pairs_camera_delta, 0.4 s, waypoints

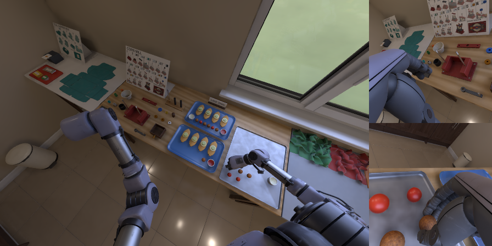R 328 306 847, 0 48 88, -99 15 -8, 24, tips 15 24 125, 22 62 126, 5 64 125, -11 40 66, -27 37 59. L -340 16 588, 0 48 88, 42 79 -44, 96, tips 15 12 123, 26 -105 124, 5 -106 125, -16 -106 122, -40 -102 103. Base. Camera 913, 0 -48 -88

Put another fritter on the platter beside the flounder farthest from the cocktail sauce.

R: position x=-3 y=-10 z=-14 grip=-17 thumb thumb_x=+1 thumb_y=+8 thumb_z=-2 index index_x=+0 index_y=-2 index_z=-1 middle middle_x=+0 middle_y=-2 middle_z=-1 ring ring_x=+0 ring_y=+1 ring_z=-4 little little_x=+0 little_y=+0 little_z=-3
